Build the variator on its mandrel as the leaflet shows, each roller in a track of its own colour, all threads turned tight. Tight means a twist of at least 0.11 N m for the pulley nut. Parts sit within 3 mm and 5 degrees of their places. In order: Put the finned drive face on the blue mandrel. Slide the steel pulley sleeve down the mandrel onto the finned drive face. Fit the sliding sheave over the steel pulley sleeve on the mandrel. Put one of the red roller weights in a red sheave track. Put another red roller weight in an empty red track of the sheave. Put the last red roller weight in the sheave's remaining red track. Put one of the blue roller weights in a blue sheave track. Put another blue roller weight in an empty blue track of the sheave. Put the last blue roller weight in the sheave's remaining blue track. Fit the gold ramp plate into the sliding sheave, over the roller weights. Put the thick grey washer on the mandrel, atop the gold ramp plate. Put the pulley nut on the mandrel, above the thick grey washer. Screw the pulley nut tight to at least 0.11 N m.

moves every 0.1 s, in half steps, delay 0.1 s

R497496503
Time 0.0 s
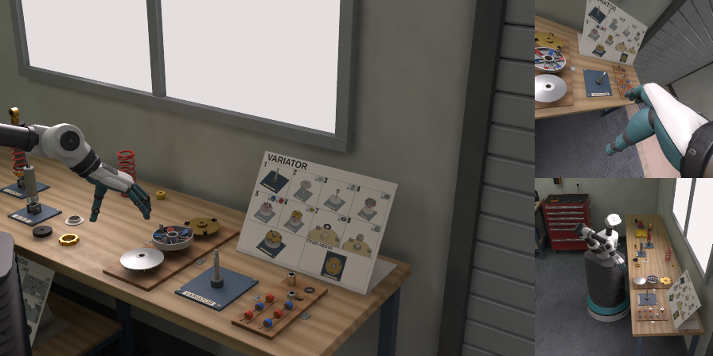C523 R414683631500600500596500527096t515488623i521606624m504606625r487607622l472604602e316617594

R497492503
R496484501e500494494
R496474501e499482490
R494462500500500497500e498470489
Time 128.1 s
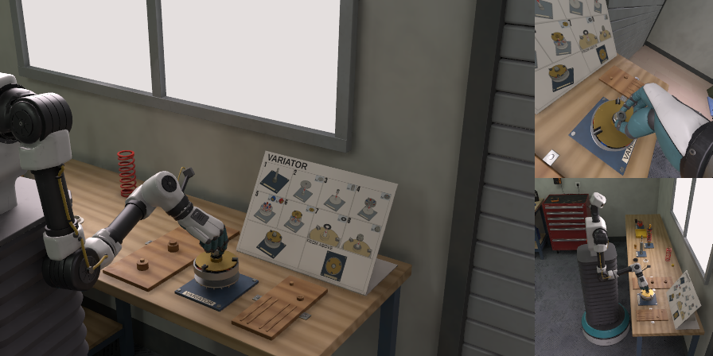C523 R465725664513595527589500455007t515532625i516563625m507545563r490543556l478541551e391699598

hold
Rt502518494i502482494
Rt501507498i501493498
R499496498t500499500i500501500
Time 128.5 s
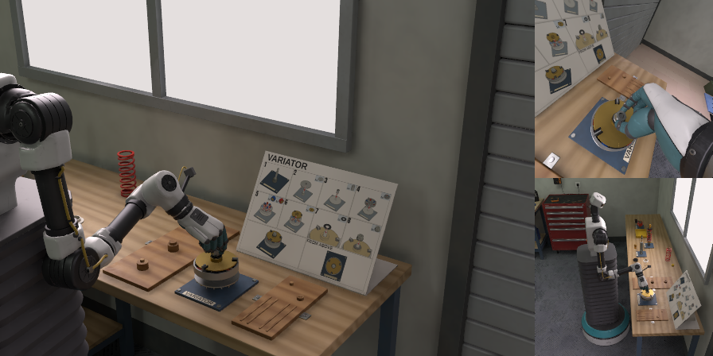C523 R465725664513595527589500455007t515532625i515563625m507545563r490543556l478541551e391699599

Rt500497500i501503500
R499496498499492498500t500495500i500505500
R503496500494456500500t500492500i500507500m500499505r500499502l501498502
R507496502490414501500i500504500m500500506r500498506l501498505
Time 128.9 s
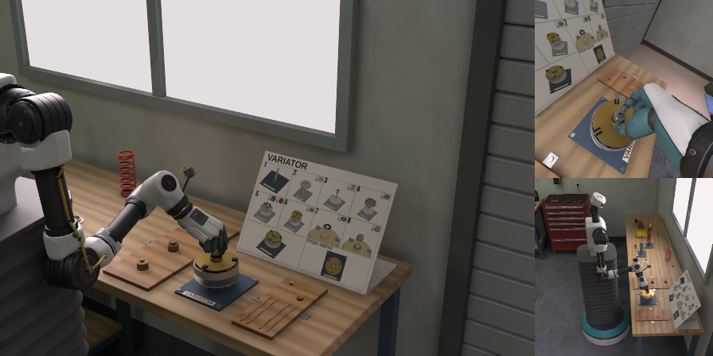C523 R465725664513595527591500459013t515528625i516568626m507545563r490543556l478541551e392698595

R508496503483388502500t500497500i500501500m500500506r500499504l500499504
R504496505477380499500m499500506r500499507l500499503
R499494508473380494500m499499505l500501504
R496494511473380487500r500499505
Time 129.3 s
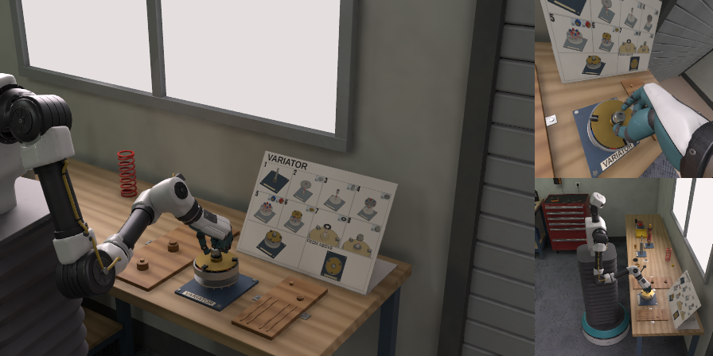C523 R466725664495598517595499530019t515523625i516570626m506544571r490541562l478539555e411688576

R494494511473380478500m500500502r500500502l500501503
R492496509476382473500r500500501l500500501
R490496506484384469500
R493498504491384468500
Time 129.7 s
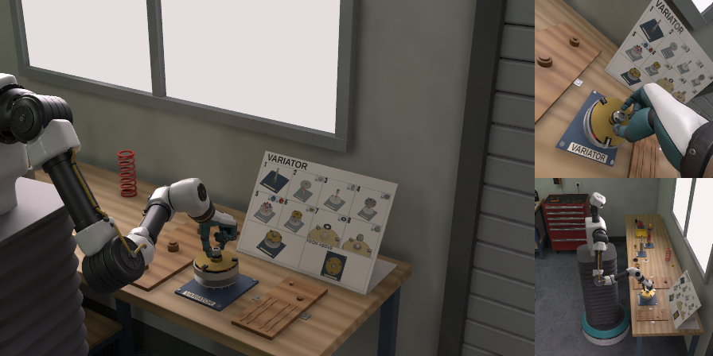C523 R466724665505600498545500589019t515524625i516570626m506543574r490540566l478540559e425677569

R493498501498392473500l501499501
R496498498501402477500
R496498498503410482500
R497498497504416486500
